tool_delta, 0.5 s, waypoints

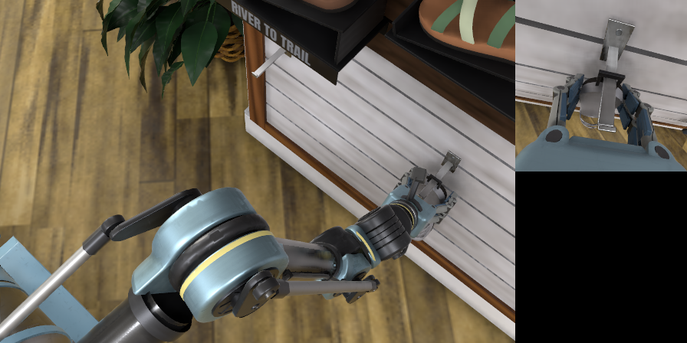R 323 1191 529, 53 61 58, 74 0 -67, 71. Camera 1699, -2 90 44, 100 2 0

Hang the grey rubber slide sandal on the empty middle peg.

R498500496501500500535
